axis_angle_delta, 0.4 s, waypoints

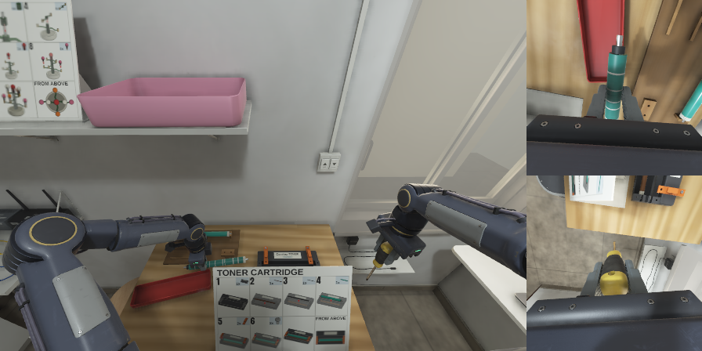R 373 -359 304, 0 0 -100, 98 22 0, 32. L 459 233 101, 0 0 -100, 99 14 0, 23. Base. Camera 61 -1 822, 81 0 -59, 0 -100 0

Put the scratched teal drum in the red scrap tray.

right position: 0.0 0.0 0.1; rotation: -0.44 -0.35 0.82 0.2; gripper: 0.0
left position: -4.8 14.4 -0.7; rotation: -0.03 0.02 1.00 4.1; gripper: 1.8
base: 0.0 0.0 0.0
